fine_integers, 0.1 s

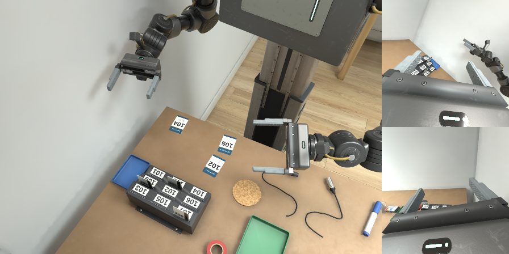R 423 -285 361, 93 37 -7, 37 -93 3, 110. L 366 103 341, 51 -86 -7, -79 -50 36, 110. Base. Camera 783 219 964, -47 -37 -80, -59 80 -3
42348,-28536,36129,-20991,-4329,-19661,11000,36573,10276,34079,17162,-5959,12909,11000,0,0,0

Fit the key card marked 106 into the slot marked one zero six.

42150,-28537,36202,-20975,-4331,-19679,11000,36377,10270,34146,17151,-5969,12923,11000,-10,0,-3
